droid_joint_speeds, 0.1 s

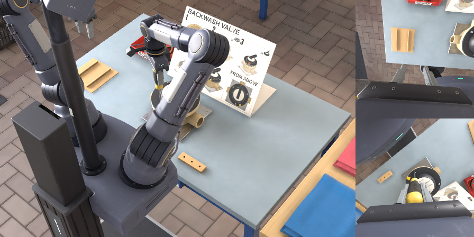R joints -10 37 46 105 -40 71 -75, 338 26 256, -1 0 -100, 50 87 0, 29. L joints 3 -4 -15 108 -21 70 -12, 325 376 306, 0 0 -100, 0 -100 0, 46. Torso joints 566. Base. Camera -645 -980 1540, 50 47 -73, 65 -76 -5

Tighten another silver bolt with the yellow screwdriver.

[-0.38, -0.20, -0.52, 0.04, 0.27, -0.19, 2.04, 1.00, 0.00, 0.00, 0.00, 0.00, 0.00, 0.00, 0.00, 0.58, 0.000, 0.000, 0.000, 0.00]
